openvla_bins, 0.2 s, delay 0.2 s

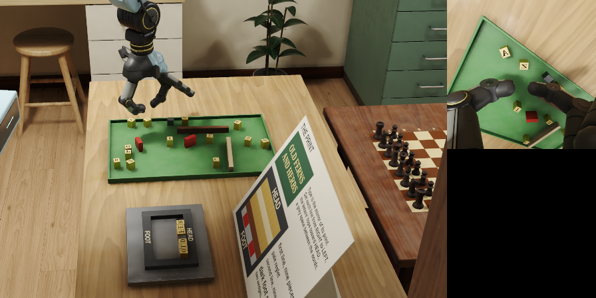R -207 -112 1907, 2 82 58, 77 -38 52, 19, tips 0 -22 158, 30 125 157, 0 20 160, -30 125 157. Camera 1030, 3 -84 -55

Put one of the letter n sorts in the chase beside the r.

127 127 130 128 128 128 32 128 128 128 128 128 128 128 128 128 128 128 128
